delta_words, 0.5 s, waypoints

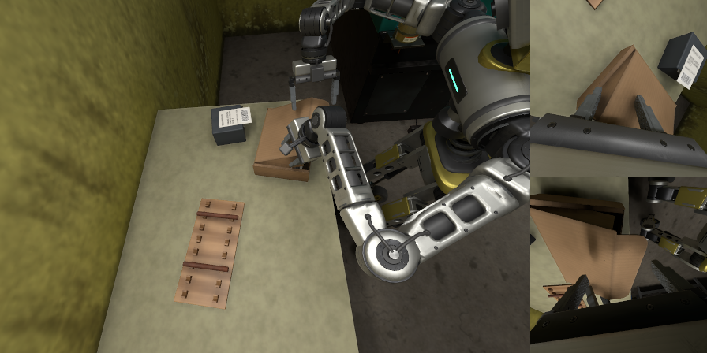R 108 545 542, 6 93 -36, 99 -1 13, 110. L 29 603 402, -38 90 21, -31 -34 89, 58. Base. Camera 723, -6 88 47, 100 7 0

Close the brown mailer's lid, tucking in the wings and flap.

R left 3 down 32 near 33 tipnear 3 cw 4 tipright 5 L left 17 up 20 near 1 cw 2 open 14 B500500500
